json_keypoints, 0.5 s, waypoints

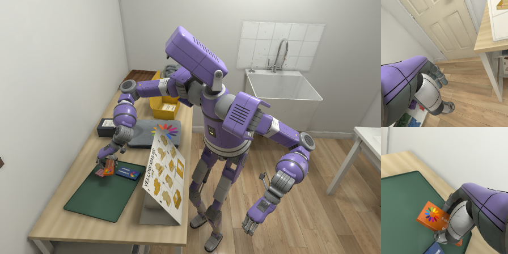R 499 -290 914, 0 0 -100, 79 -62 0, 42, tips 15 15 124, 21 72 125, 4 72 125, -12 72 122. L 252 402 923, 8 -1 -100, -99 9 -8, 41, tips 15 -19 124, 21 -75 125, 4 -75 125, -12 -75 122. Base. Camera 806 575 1796, -58 -55 -60, -71 71 3
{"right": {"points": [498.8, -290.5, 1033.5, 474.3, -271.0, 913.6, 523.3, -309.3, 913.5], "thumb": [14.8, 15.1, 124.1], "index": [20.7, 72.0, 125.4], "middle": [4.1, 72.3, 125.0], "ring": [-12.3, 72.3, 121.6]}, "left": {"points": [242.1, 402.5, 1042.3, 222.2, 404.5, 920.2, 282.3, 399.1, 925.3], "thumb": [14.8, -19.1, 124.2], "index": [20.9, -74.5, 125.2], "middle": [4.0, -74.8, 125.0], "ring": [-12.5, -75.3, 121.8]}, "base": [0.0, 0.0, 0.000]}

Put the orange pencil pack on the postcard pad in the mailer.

{"right": {"points": [497.2, -291.2, 1034.1, 478.6, -276.0, 914.1, 516.1, -305.4, 914.1], "thumb": [14.7, 37.6, 119.4], "index": [20.9, 59.0, 122.4], "middle": [4.3, 65.4, 123.0], "ring": [-11.9, 69.4, 120.9]}, "left": {"points": [240.9, 401.8, 1042.6, 221.0, 404.1, 920.4, 281.0, 398.6, 925.6], "thumb": [15.0, -18.8, 124.1], "index": [20.9, -74.8, 125.1], "middle": [4.0, -74.0, 125.0], "ring": [-12.5, -75.9, 121.8]}, "base": [-55.8, -1.6, -0.205]}
